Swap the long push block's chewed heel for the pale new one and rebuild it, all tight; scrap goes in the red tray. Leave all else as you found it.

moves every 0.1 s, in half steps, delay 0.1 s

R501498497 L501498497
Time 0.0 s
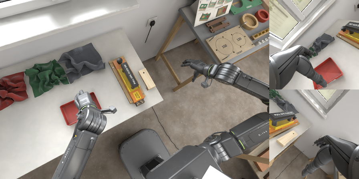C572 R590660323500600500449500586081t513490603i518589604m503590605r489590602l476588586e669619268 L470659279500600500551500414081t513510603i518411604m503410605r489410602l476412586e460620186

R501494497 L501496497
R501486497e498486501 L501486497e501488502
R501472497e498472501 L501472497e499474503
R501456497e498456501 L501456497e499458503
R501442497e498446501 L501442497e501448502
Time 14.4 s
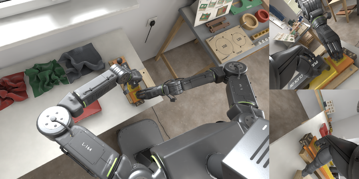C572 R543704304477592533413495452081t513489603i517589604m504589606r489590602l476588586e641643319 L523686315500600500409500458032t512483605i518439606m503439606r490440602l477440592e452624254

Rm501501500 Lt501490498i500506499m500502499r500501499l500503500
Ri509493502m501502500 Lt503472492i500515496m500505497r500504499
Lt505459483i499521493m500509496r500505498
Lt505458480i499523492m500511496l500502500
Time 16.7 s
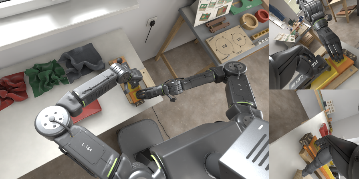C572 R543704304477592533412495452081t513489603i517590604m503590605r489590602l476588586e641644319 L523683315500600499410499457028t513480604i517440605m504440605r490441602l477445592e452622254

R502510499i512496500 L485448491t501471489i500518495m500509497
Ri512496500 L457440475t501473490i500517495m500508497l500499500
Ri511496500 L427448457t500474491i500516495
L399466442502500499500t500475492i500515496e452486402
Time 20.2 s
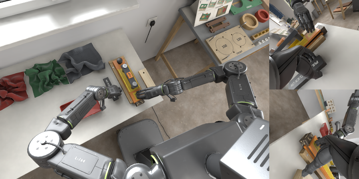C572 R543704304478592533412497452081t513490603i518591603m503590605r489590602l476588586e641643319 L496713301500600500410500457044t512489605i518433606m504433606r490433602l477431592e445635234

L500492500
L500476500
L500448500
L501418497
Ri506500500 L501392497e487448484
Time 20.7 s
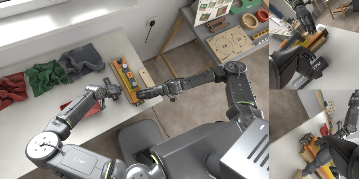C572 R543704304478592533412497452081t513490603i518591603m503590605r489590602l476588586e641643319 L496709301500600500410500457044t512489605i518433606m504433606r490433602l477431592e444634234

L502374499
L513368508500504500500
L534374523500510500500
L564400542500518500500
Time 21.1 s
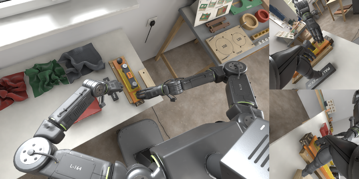C572 R543704304478592533412497452081t513490603i518591603m503590605r489590602l476588586e641643319 L497690301500600501409500458044t512489605i518433606m504433606r490433602l477431592e442626231

L590434560497526499500e534480602
L604466571497530499500e549494621
L608484573500530500500e560502624
Rm500499500 L594496563502526499500e559506607
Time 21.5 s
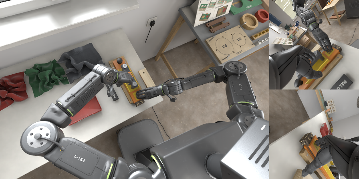C572 R543704304478592533412497452081t513490603i518591603m503590605r489590602l476588586e641643319 L510679311500600499405499470044t512489605i518433606m504433606r490433602l477431592e446622243

Re489502505 L573502545502520499500
L548504529502514499500
Ri507499500 L525502517
L512504507
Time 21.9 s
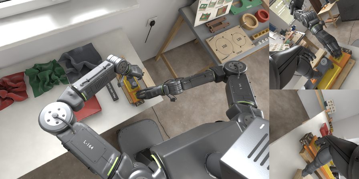C572 R543704304478592533413497452081t513490603i518592603m503590605r489590602l476588586e641643319 L522679318500600500402500481044t512489605i518433606m504433606r490433602l477431592e454622257

Ri507498500
hold
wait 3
Rm501499500
L501500497
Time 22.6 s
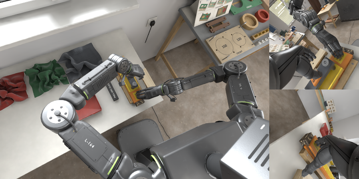C572 R543704304478592533412497452081t513490603i518591603m504589605r489590602l476588586e641643319 L523680319500600500402500481044t512489605i518433606m504433606r490433602l477431592e455622259

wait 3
L499506498t500496500i500503500m500503500r500503500l500503500
L499514498t500490500i500509500m500509500r500509500l500509500
L499522498t500493500i500507500m500507500r500507500l500506500
L499526498t501492499i500504499m500502499r500506500l500506500
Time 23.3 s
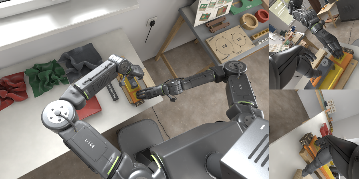C572 R543704304478592533412497452081t513490603i518591603m504589605r489590602l476588586e641643319 L523681319500600500402500481032t512483605i518439606m504438606r490438602l477437592e456623259

L499526498t500498500i500503500m500502500r500502500l500502500
L499524498t500496500i500505500m500505500r500504500l499505500
L499518498t500497500i500504500m500505500
L503512493t500495499i500503499m500501499l500503500
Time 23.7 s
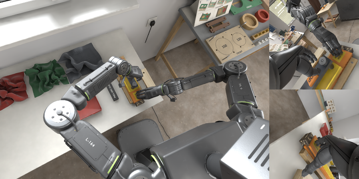C572 R543704304478592533412497452081t513490603i518591603m504589605r489590602l476588586e641643319 L523685319500600500402500481022t513478605i518444605m504443605r490443602l477441592e456625259

Ri507498500m500501500 L522506476t501486496i499507498m500503499
Ri507498500m500501500 L539502450t500497499i500502500m500501500
Ri507498500 L534500420t501493498i500504499m500503500
L515500402t504505502i500496501m500500501
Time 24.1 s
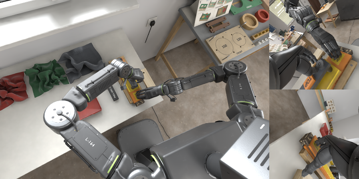C572 R543704304478592533413496452081t513490603i518591603m504590605r489590602l476588586e641643319 L526686316500600501402500481015t505475603i518448605m504445605r490444602l477443592e456625259

Ri506498500 L485500419
Rm500499500 L464500459t519496502
Ri505498500 L452498532t511494500e499504498
Ri506498500 L459500587t502498500e524506537
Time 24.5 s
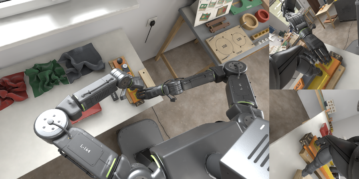C572 R543704303478592533412497452081t513490603i517591603m504590605r489590602l476588586e641643319 L524686305500600501402500482019t513477605i517445605m504445606r490442603l477443592e451625252

Ri507499500 L485500605r499506499
L511502589t498500500m499507498r500508498
L533502529i499508499m499506498r500502499
L549498461
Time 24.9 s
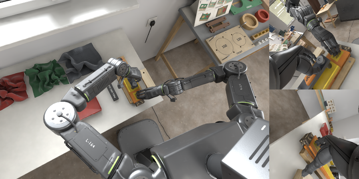C572 R543704304478592533412497452081t513490603i518592603m503590605r489590602l476588586e640643319 L522686319500600499402500482020t513476605i518443606m504445606r489445602l477443592e455626258

L536498409i500501500m500501500
Ri506497500 L512498391m500499500e464484449
L483498416m500499500
L463498465t512488499
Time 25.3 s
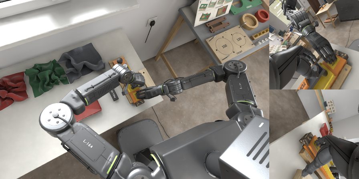C572 R543704304478592533413496451081t513490603i518591603m504590605r489590602l476588586e641643319 L527686308500600500402500482025t507483605i518446605m503445605r489445602l477443592e454625256

L452500536t504496499
L460502588t501499500
Ri507498500 L484502604t499501500
Ri507498500 L509502587m499508498r500507499e542504561
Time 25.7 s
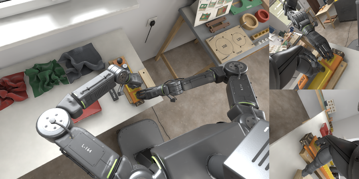C572 R543704303478592534412497452081t513490603i517591603m503590605r489590602l476588586e640643319 L522686311500600500402500482024t514476604i518442606m504437607r489442602l477443592e452625254

L535500527r500502500
L549498461i499504499
L537496411m501500500r500499500
L512498391
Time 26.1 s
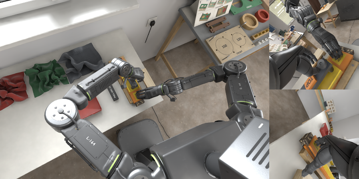C572 R543704304478592533413496451081t513490603i518592603m503590605r489590602l476588586e641643319 L526686316500600500402500481020t508478604i517445605m503446605r489445602l477443592e456625260

Ri506497501 L484498417m500499500
L463498465t512487500i501499500e474494460
L453498538t504495500
L458500590t501499500
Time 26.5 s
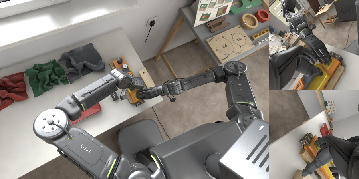C572 R543704303478592533412497452081t513490603i517591603m504589605r489590602l476588586e641643319 L524686305500600501402500482018t513476604i518445605m503445605r490443602l477443592e451623252

Ri507498500 L484502604t499501500r500506499
L511502586m499508499r500507499
L534502526i498508499m500506499r500502500
L549500461m500502500e504488507
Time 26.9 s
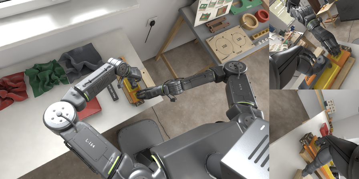C572 R543704304478592533412497452081t513490603i518592603m503590605r489590602l476588586e641643319 L522686319500600499402500482019t513476604i518443605m503445605r490445602l477443592e455625258

L537498411e476478470
L512498391m500499500
Ri505497501 L483498416
L463498465t513488500
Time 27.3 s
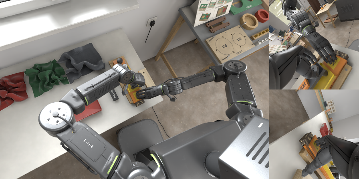C572 R543704304478592533413496451081t513490603i519591603m504589605r489590602l476588586e641643319 L527686308500600500402500482025t507483605i518446605m503445605r490445602l477443592e454623257

L453498538t504495500
L460500588t500499500
L484502604e540510557
L511502586m499508498r500507498
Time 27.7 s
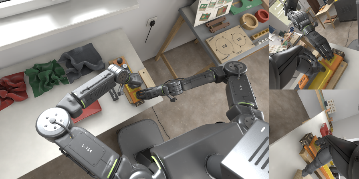C572 R543704303478592534412497452081t513490603i517591603m503590605r489590602l476588586e641643319 L522685311500600500402500482023t513476605i518442606m504437607r490442603l477443592e452624254

L535502527r500501499
L549500461
Ri506497501 L536498409m501500500
L511496392m500499500r500500501e460480447
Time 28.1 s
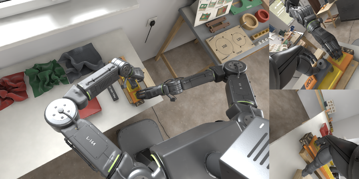C572 R543704304478592533413496451081t513490603i518592603m503590605r489590602l476588586e641643319 L526686316500600500402500481020t508478604i518445605m503446605r490445602l477443592e456624260

L484498417
L463498465t512488499
L453498538t504496499
L460500588t501499500
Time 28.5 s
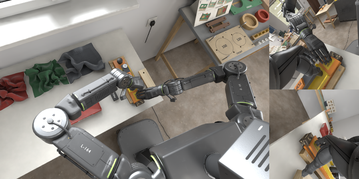C572 R543704303478592533412497452081t513490603i517591603m504589605r489590602l476588586e641644319 L524685305500600501402500482018t513476604i518446605m503445605r490443603l477443592e451622253

L484502604
L511502586t499501501m500508499r500507498e543504558
L535502527t499500500m500506499r500502499
L549498461m500502500r500500499
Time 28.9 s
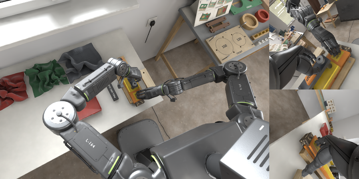C572 R543704304478592533412497452081t513490603i518592603m503590605r489590602l476588586e641643319 L522686319500600499402500482019t513476605i518444606m503445605r490445602l477443592e455624259

L537498411r500499500
L512498391m500499500
Ri505496501 L483498416
Ri505496501 L463498465t513488500e474496460
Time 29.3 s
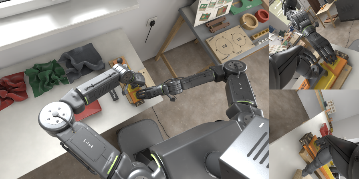C572 R543704304478592533413496451081t513490603i519591603m504589605r489590602l476588586e641643319 L527686308500600500402500482025t507483605i518446605m503445605r490445602l477443592e454622257

Ri505497501 L453498538t504496500e499502498
L458502590t501499500
L485502605t499500500
L509502587m499508498r500507499
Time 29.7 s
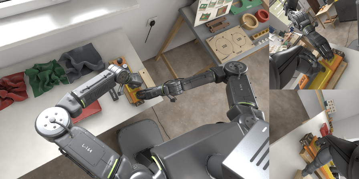C572 R543704303478592534412497452081t513490603i517591603m503590605r489590602l476588586e640643319 L522685311500600500402500482024t514476605i518442606m504437607r490442603l477443592e452622254

Ri507497501 L535502527r500502500
L549498461e504488507
L539498410m501500500e476478470
L517498391m500499500
